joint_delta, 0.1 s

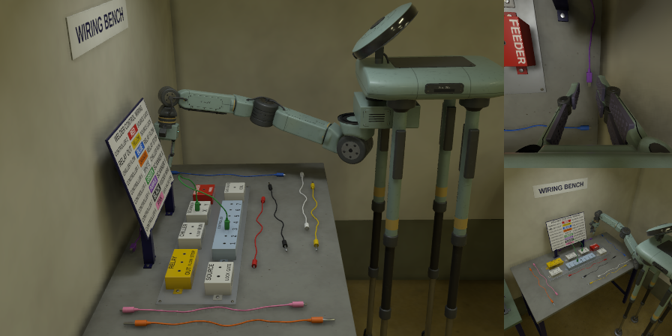R joints 23 106 -88 42 -76 94 -69, 927 20 118, 13 13 -98, 99 0 13, 28. Torso joints 599. Base. Camera 477 1976 877, 6 -93 -37, -100 -5 -3

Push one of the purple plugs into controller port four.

R496481456534451464526500 B500500500
